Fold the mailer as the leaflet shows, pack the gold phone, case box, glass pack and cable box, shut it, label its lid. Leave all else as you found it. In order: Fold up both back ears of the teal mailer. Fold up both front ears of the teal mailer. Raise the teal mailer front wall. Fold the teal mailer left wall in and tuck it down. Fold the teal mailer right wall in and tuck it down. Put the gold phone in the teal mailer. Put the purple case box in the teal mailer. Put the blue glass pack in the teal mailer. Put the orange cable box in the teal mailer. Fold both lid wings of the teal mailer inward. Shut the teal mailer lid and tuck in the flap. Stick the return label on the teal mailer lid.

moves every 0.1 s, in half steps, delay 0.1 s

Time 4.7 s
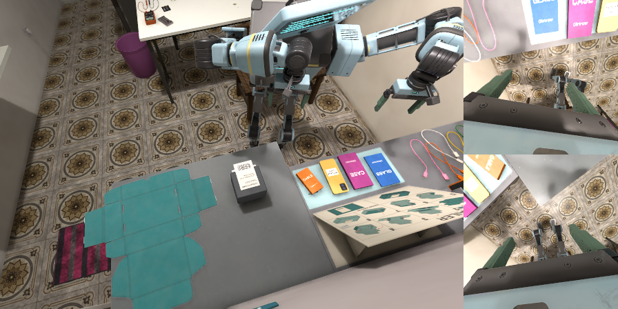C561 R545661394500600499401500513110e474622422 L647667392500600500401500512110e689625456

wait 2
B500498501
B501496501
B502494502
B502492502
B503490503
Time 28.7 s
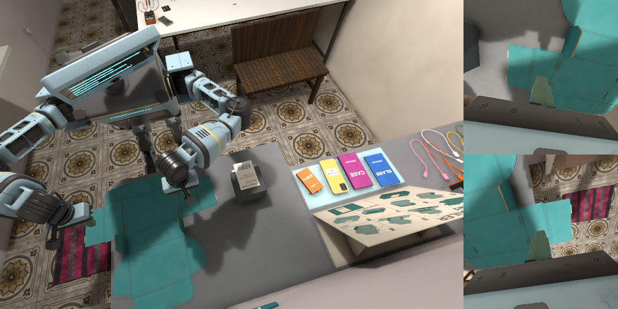C561 R371692291504600500405504468000e299645326 L452691319497600498405497468000e499652379

hold
R501500502
R501500502 L500500500
hold
hold
R480518533501500502500 L497516539502500499500
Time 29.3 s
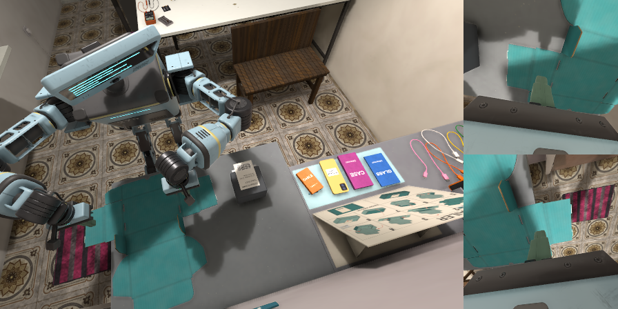C561 R371692292504600501405504468000e299645326 L452691319497600499405497468000e499652379

R460536566499500503500 L497534576e539510538
R452542580499500503500e434512523 L494540592501500497500e545510545
R454540579499500503500 L494540592
R454542576500500504500 L495542589502500499500
R458548571 L494546585
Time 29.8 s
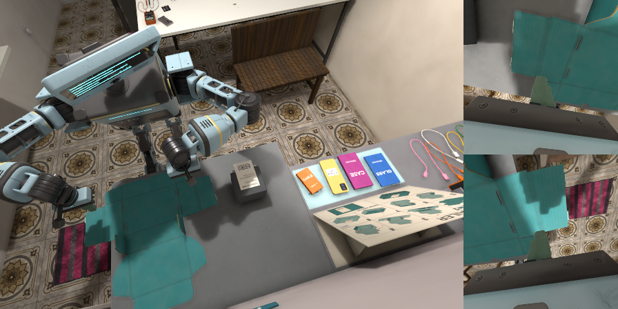C561 R360701309501600500405501468000e286648330 L451700339499600499405499468000e508654388

R468560556501500502500 L495556566502500499500
R479570536e477524509 L496568544
R490558515 L498558520502500499500
R498536504 L499538505
R504516502 L495518499
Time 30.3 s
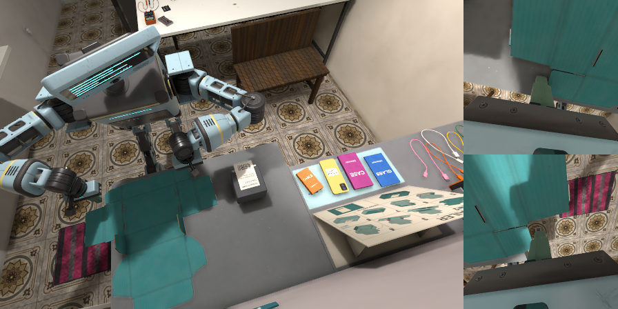C561 R354716320500600500405500468000e278654334 L450715352500600500405500468000e513662394

R509504504 L491502496
R513498502 L485500495
R511498503 L485500495
R507498503
hold
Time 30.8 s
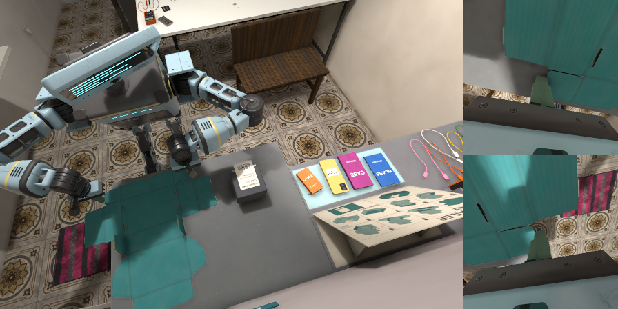C561 R356717321500600500405500468000e280655332 L448716351501600500405501468000e512663392

R503500501500500500500
hold
R504498500
R505496501 L496496498
R505492501 L495492499
R507482503 L492480498
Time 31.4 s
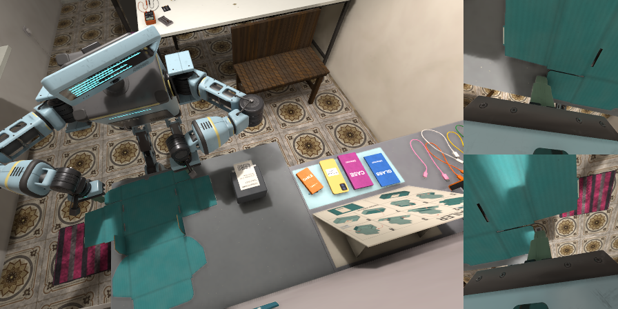C561 R356717321499600500405499468000e280655332 L448716351501600500405501468000e512663392

R509470504 L491470496e494480494
R515462505500500500500 L485462495500500500500e491472489
R516464504 L485466495
R502498499502500492500 L499500498496500509500
R485534495505500481500 L516536504493500520500
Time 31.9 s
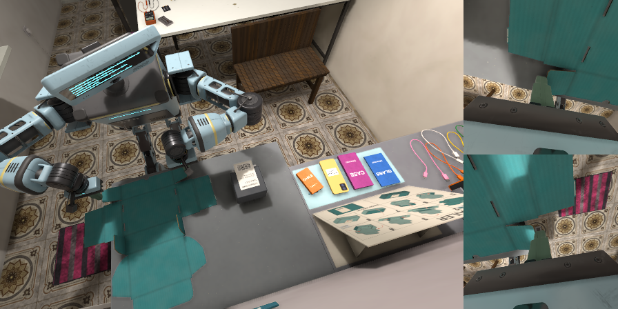C561 R358709321498600499405498468000e282651331 L446708351502600501405502468000e510658390

R486538497508500474500 L515540505492500526500
R496522498508500474500 L503524501491500524500
R507510500507500477500 L496510498494500517500
R514500503507500480500 L495504499
R517482506508500482500 L497500499499500503500
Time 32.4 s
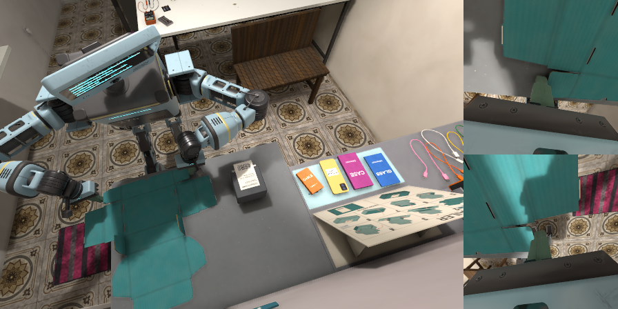C561 R357716321518598506407519468000e271659337 L448715351483598494407483468000e517665401

R520466507506500483500
R529460510505500485500e500488500
R539460514505500485500e508486493
R552466518506500483500e514492489
R559476521507500480500e520498486
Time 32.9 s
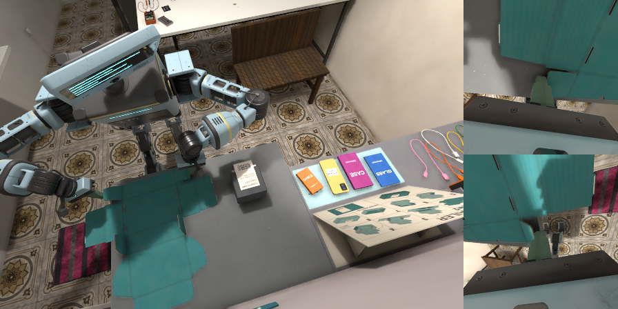C561 R363708323533594511411535470000e270658338 L448715351483598494407482468000e517665401

R562486522 L497500499
R559498521
R547510516
R532520511
R526532508 L496498498499500505500
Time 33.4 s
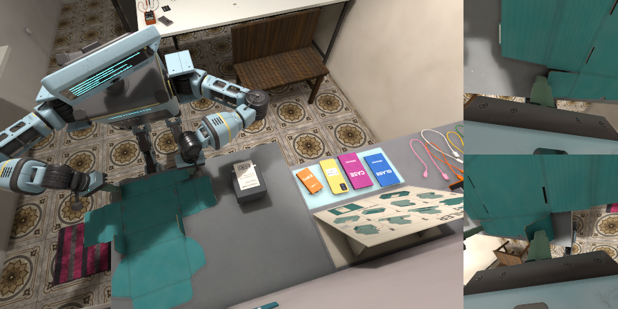C561 R378705328541590514414543471000e279657333 L447715351482598494407481468000e517666401

R523540507 L491494496495500512500
R516538504 L488482495495500515500
R508532502 L483468494496500516500
R503518501 L472460491495500515500
Re502498499 L462460487495502515500
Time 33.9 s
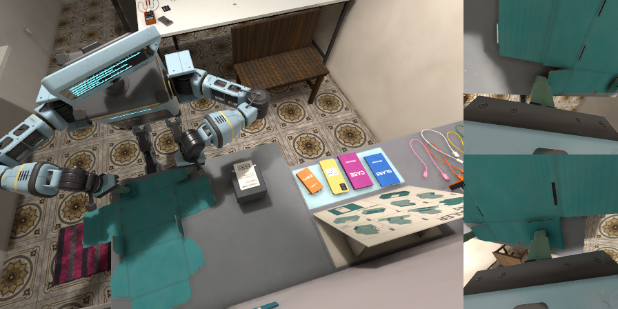C561 R383714330541590514415543471000e283661330 L445711350473596491410471469000e519666404

L449468484494502517500e490492480
L442476481493500520500e489498478
R501508502 L439486480497500514500e481498465
L441498479
L446510479
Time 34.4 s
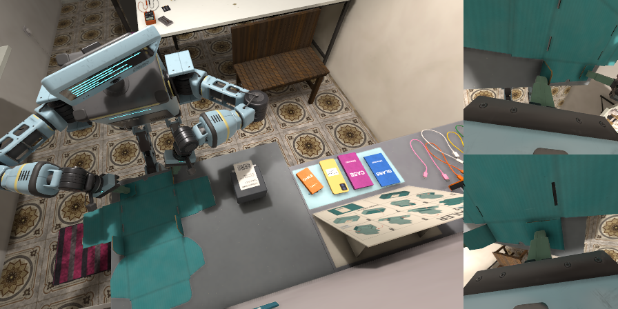C561 R383714330541590513415543471000e283660330 L432703346459590486415457471000e515665398

L453522484
L457532486
L460540487
L473538490
L486532497498500501500
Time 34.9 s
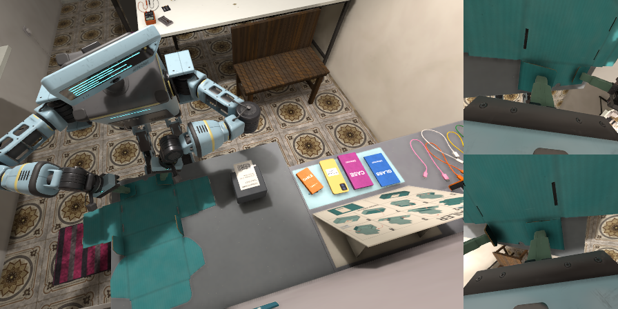C561 R383714330541590513415544471000e283660330 L419710341459590486415457471000e507668386

R496508505 L491518501
R490508511 L488510507
R476510521 L475508520
R466510529 L465508530
R470508527 L469508526
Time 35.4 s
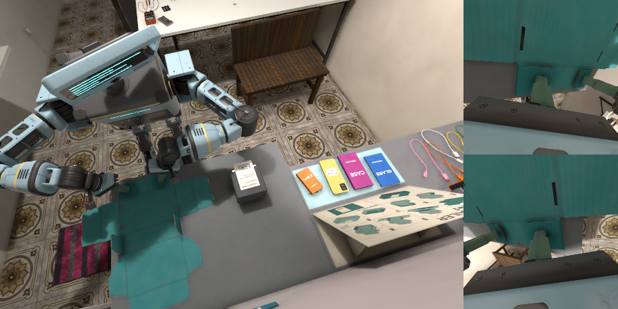C561 R381714332542590513415544471000e280660331 L415713343459590485415456471000e506670384

R482502517 L480502517e488492488
R496470509500498504500 L493468509502500496500
R506430506500498507500 L502430503505500492500
R504410500497500511500e520442495 L515410502506500490500
R492418491495500515500e518440499 L529418502505500488500
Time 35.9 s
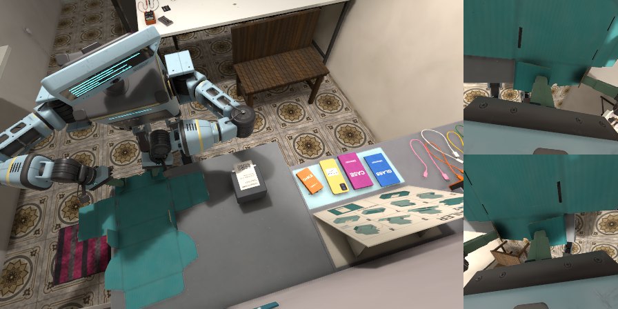C561 R377707336539591513414541471000e278657333 L411706347462591487414460470000e503664381

R464446468493500520500 L559446498505500481500
R437474444493500523500 L587474495508500474500
R425488435492500526500 L601490494511500472500e521474532
R422490435491500528500 L602492495510500471500
R422490435490500529500 L604490494509500472500
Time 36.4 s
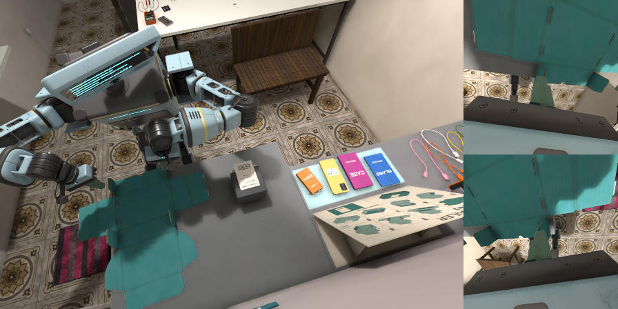C561 R366694326521597507408522469000e278648335 L428693346479598493408478468000e506653385

R427492439490500527500 L596492494508500474500
R453494460 L558494496504500484500
R485498486499500505500 L521498499
L503500501501500497500
hold
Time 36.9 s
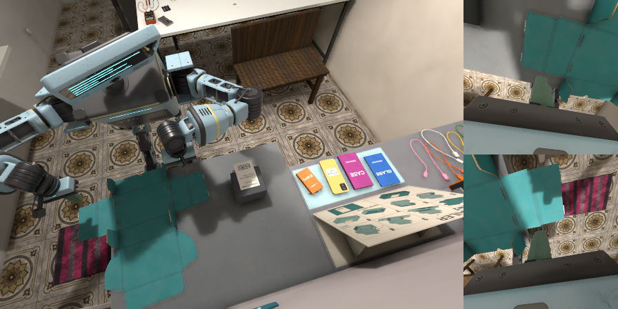C561 R351691314504600502405504468000e276647336 L447691346497600499405496468000e509651391

R500502500
hold
R499502498
R499502498
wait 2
R533500492499536503540e530480487 L521514492
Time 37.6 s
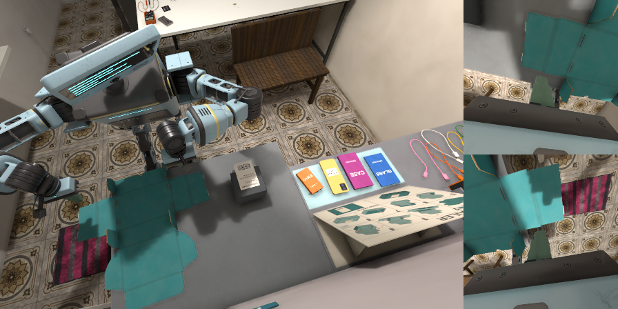C561 R351692313503600502405504468000e276647336 L447691346497600499405497468000e509650390

R565500485499572503540 L543530486501500497500e516514519
R581500480501586502540 L555538483
R581500480501588502540 L553534483
R576508483502588503540 L549536485501500497500
R573514487501586502529e574484479 L549536485
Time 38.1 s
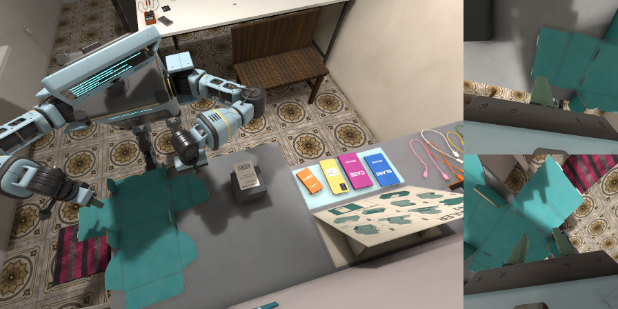C561 R369692309502600500406501534057e291641330 L459699342498600500405498468000e513654395

R571524490501588502500e570486484 L547540486501500497500
R566532493501586502500e568494485 L541542487
R558546496501578502500 L524548493
R547560497500566500500 L507548496
R528578500500540500500 L500542500
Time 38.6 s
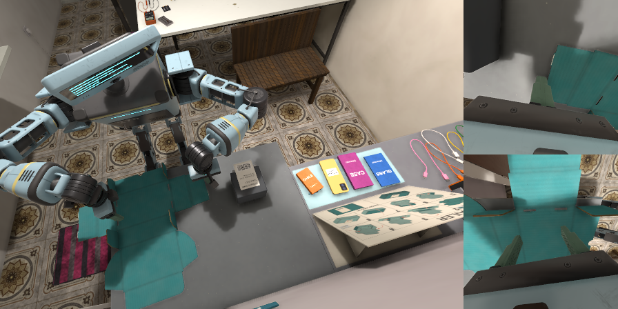C561 R387702307500600500457500590078e310639325 L469711339500600500405500468000e516660398

R512586500500516500500 L500530500
R503568501 L500514500
R500540500 L497504499
R498520501 L495502499
R498520501 L492502495
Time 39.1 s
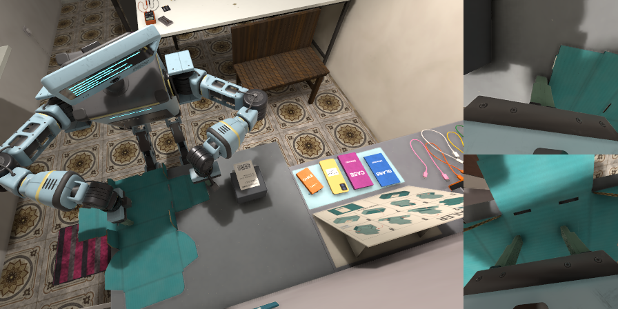C561 R389716307500600499468501595078e314647322 L468716339500600500405500468000e516663398

L487500494
L486500492
L491500493
hold
hold
L492496495
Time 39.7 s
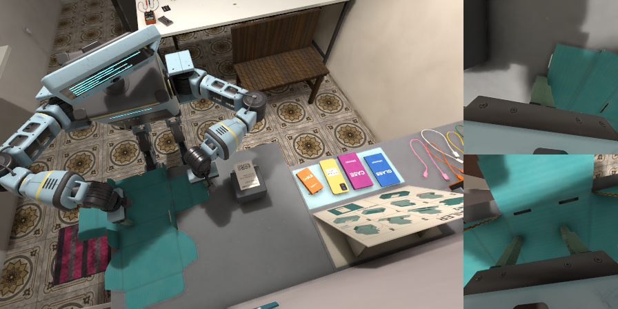C561 R389716307500600499469501595078e314647322 L466716339501600500405501467000e515663397

L492492495
L491482493500500500500
L489470493501500497500
L483462491501502495500
L476456491504502491500e476468468
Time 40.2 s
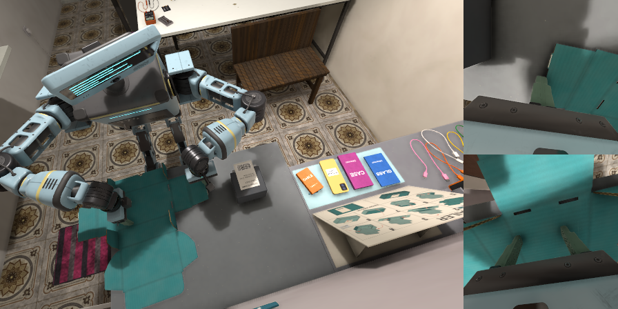C561 R389716307500600499469501595078e314647322 L466711338504600501406504467000e514661395

Re502502499 L463454485505500485500e463460450
L458452483505500485500
L490458494498502501500
L530462508494500517500
L526452508492500521500
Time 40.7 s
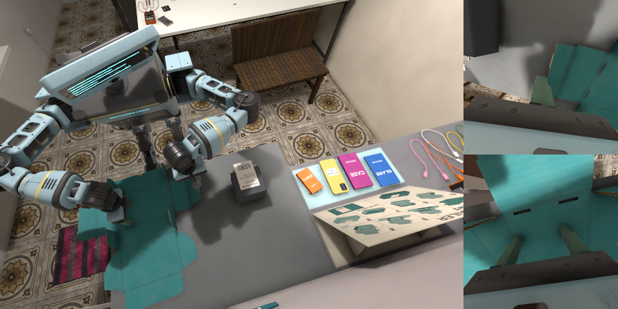C561 R389716307500600499469501595078e314646323 L463698337508600503406508468000e510653391

L488446503494494517540
L445458509497466514540
L420476522499436514540e488482488
L411488530502420515540e485478486
L407492532500418516531e485478486
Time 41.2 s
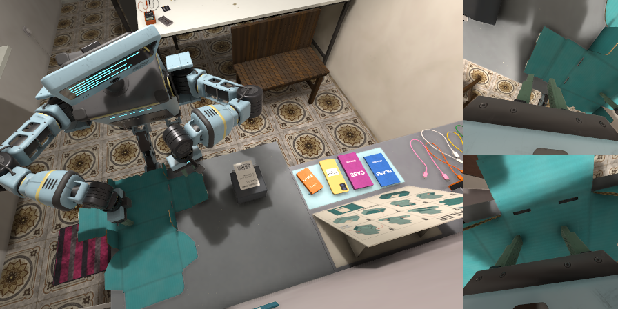C561 R389716307500600499469501595078e315646322 L448688342493600499426494433044e509649391

L407498527494422513500e480478482
L407502520487426510500e475472478
L409508512480432505500e459454471
L412510508472436500500e443444462
L415512506468438498500e419444450
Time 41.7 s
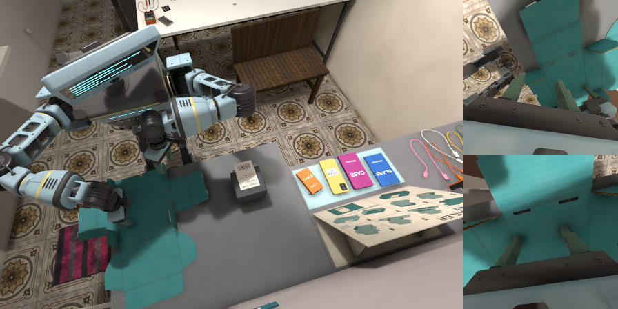C561 R389716307500600499469501595078e315646323 L426688347493598481478480405060e503642386

L414512504468438498500e398444442
L420524503471442498500
L433546505476450498500
L455568503483464499500
L478588502493482500500
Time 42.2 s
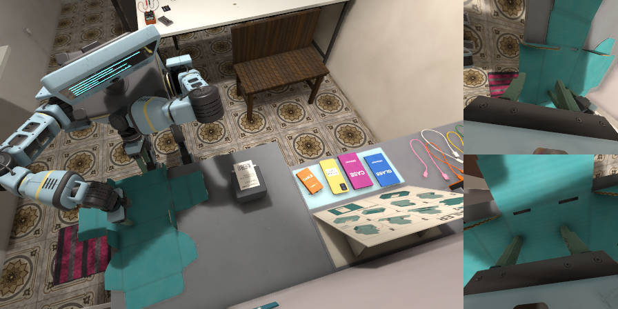C561 R389716307500600499469501595078e315646322 L405696349513589457525455414060e475629370

L494576501e474534476
L500538500
hold
L501500497
hold
hold
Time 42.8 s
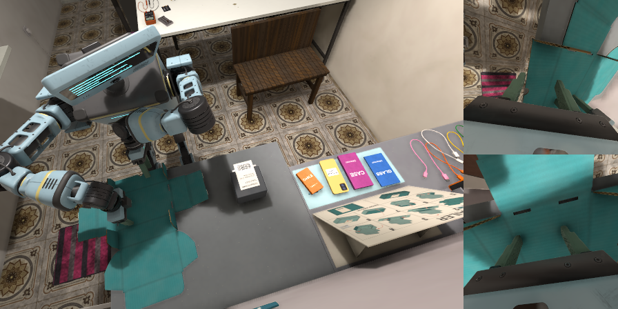C561 R389716307500600499469501595078e314646323 L403708349515589456529454416060e467635365

hold
L501502495
hold
hold
hold
L502530496
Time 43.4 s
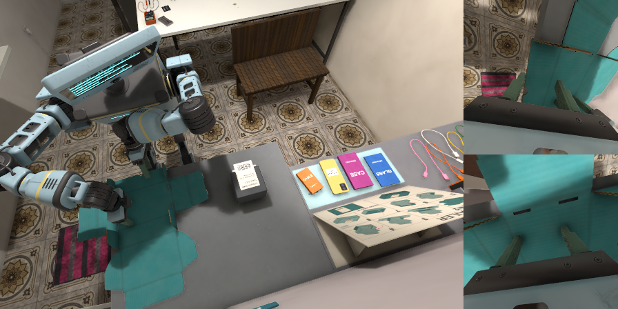C561 R389716307500600499469501595078e314646323 L404709349515589456529454416060e467635365

L505556492
L506544487
L508512482
L506484483502502503500
L505464485508502509500
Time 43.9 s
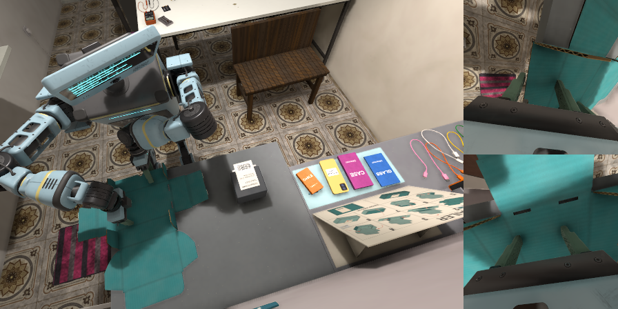C561 R389716307500600499469501595078e314646323 L405716346515589457528454416060e467640363

L506452478518500515500
L508450467525500518500
L508462463525500518500
L507476465520500514500e530508512
L507484465516500511500e521506508
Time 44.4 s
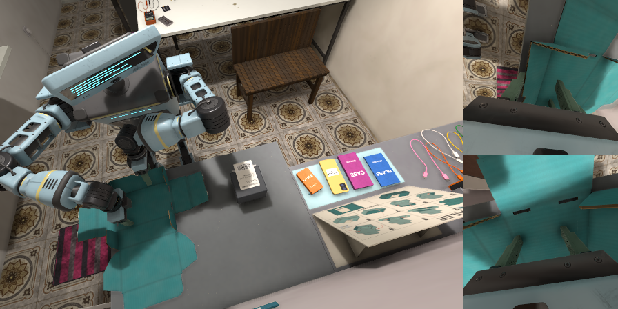C561 R390716307500600499469501595078e315646322 L407705340501597476532477408061e481640369

L507488468516500511460
L501494478516500511460
L497500490514502512460
L495504496516502511460
L496506498515502510470
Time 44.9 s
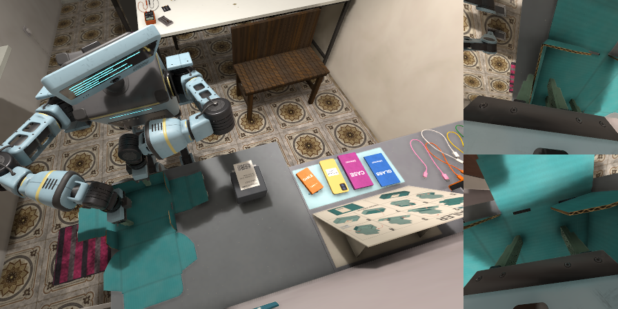C561 R390716307500600499469501595078e315646322 L407702337490599490532494405022e483643369

L496512498509500507500
L496518498
L497520499
hold
hold
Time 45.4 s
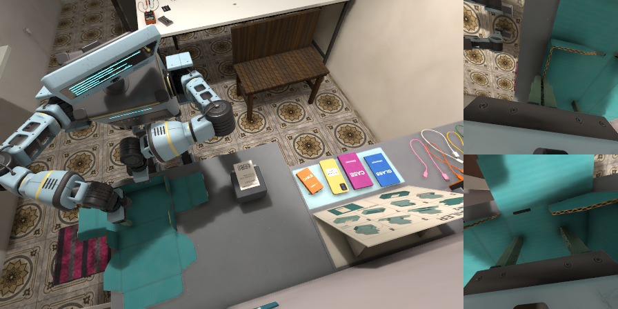C561 R390716307500600499469501595078e315646322 L407702337487599495532499405003e484645369

R500502500 L497524499
R502486492503500501521 L497528499
R507472454
R509468413500500500500
R507474394
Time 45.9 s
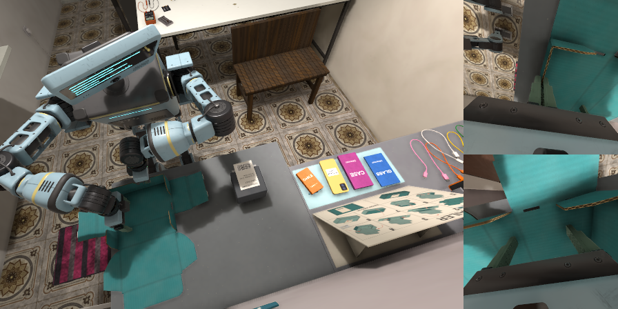C561 R391712300500600500469500595099e316646322 L407702337488599494532499405003e484645369

R497476397
R472484429
R449494465499500498500
R449500496e451490504 L497528499
R464500514
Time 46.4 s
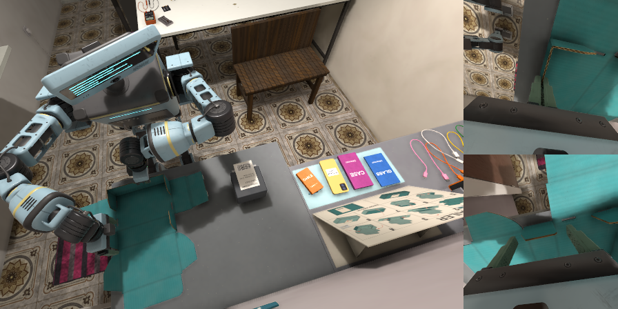C561 R384707282500600500470500595099e319648322 L407702337487599495532499405003e484645369

R478502525
R483500531501500502500
R482486536507500503500
R479468538512500505500
R481464542515500505500
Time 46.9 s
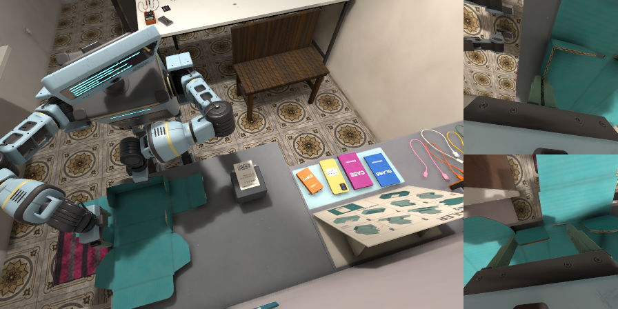C561 R378705290499600501470499595100e309645324 L406702337486599496529500404003e484646369

R486470543514500503492
R489478544511498503500
R490488546509498504492
R493500544509500504500
R492510542508500502491e489494504
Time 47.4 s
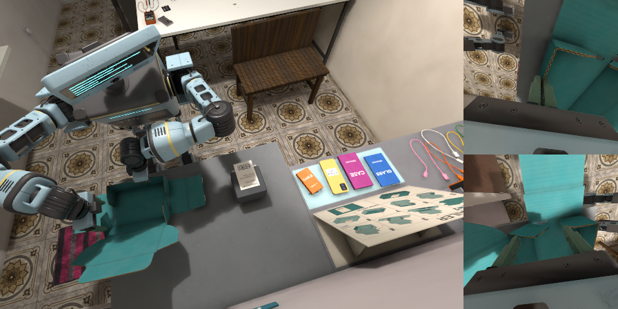C561 R374697301497600508470492595086e304641326 L406702337486599496529500404004e484646369

R494520536503500501500
R495528531497500499500
R496532525496500498500
R497534518497500499500
R498530508
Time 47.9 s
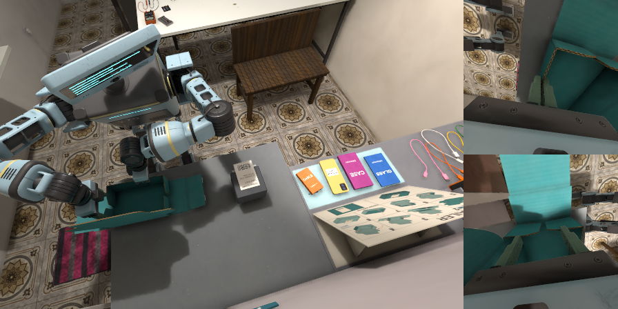C561 R373699309499600502470498595077e299639328 L406702337486599495530500405004e484646369

R498526501505500501500 L504528495
hold
hold
R498522497 L502514496503494498522
R498524497 L502496499503496498500
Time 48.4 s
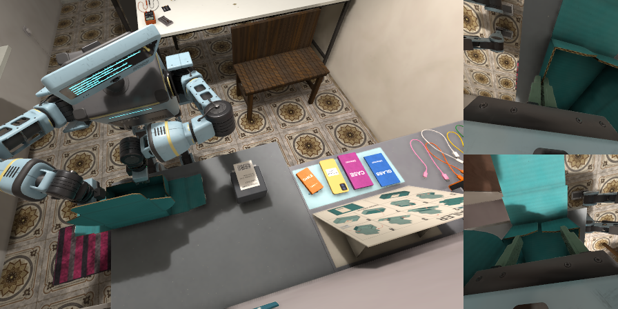C561 R373700310500600501469499595077e298639328 L406702337486599495530499405003e484646369

L509458499502506499500
L521422499499522498500
L553438503495548499500
L582470509490572499500e570508547
L600488512488584500500e580522557
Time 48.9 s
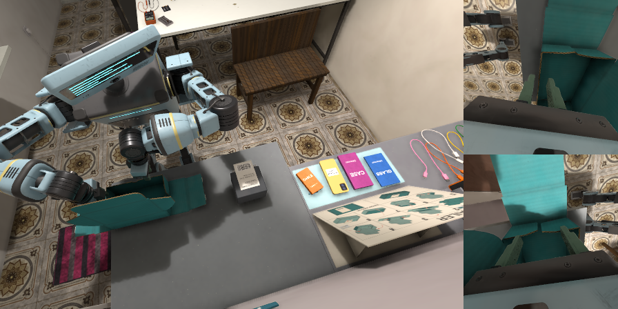C561 R373700310500600502469498595077e298639328 L414690338486599496505497400025e488643372

L600492512487584498475e576522562
L603496509487582498500
L602500503489580497500
L604506494490574494500
L604510487490570492500
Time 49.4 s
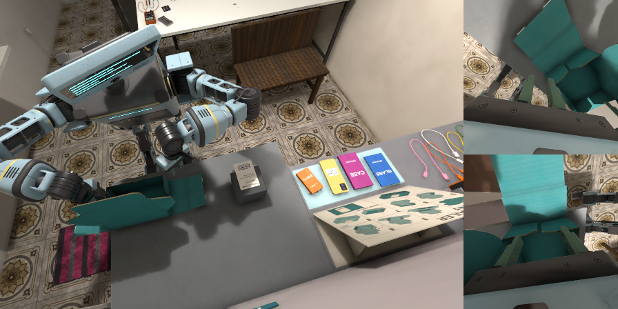C561 R373700310499600502469498595077e298639328 L442689342483599496434486426024e508650389

L603516485490570492500
L599526486491568493500e528522544
L576552487493550497500e522524538
L548580490496530500500
L522598494497514502500
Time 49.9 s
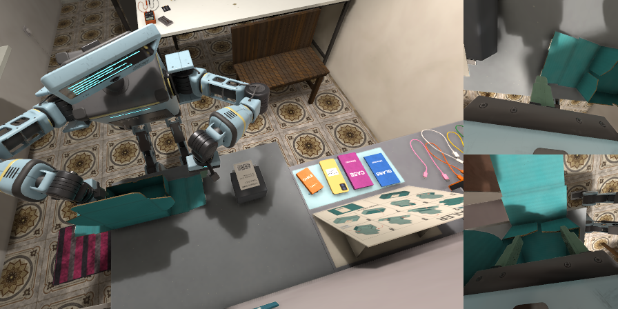C561 R373700310499600502469498595077e298639328 L466697339485599496405485472000e517657401

L505598497499504503500
L495568496499500503500
L490534494499500505500
L482510492497500511500
L473498490496500516500
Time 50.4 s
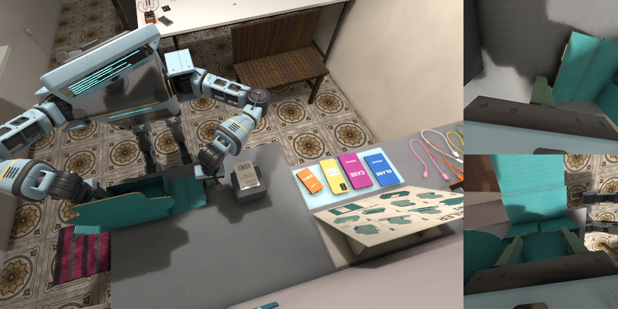C561 R373700310500600502469498595077e298639328 L467715339481598495405480476000e519666404

L473478490496500521500
L474460492494500525500
L463452489493500527500
L450452486495500526500e500494496
L430462481495500526500e493498481
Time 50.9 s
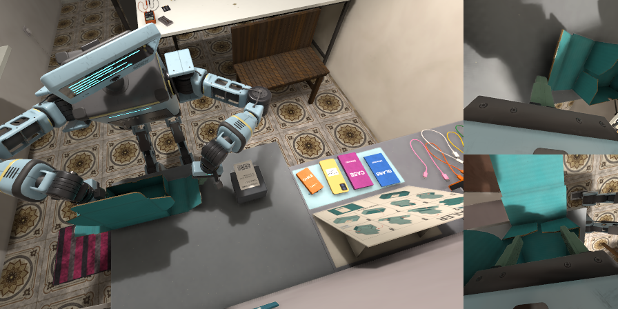C561 R373700310499600502470498595077e298639328 L459706337461591490411460478000e520667406

L420470478494500525540e489504474
L433474481493498523540e493506483
L450476486493498523540e497508495
L457482486489496521540
L454492481486492515532
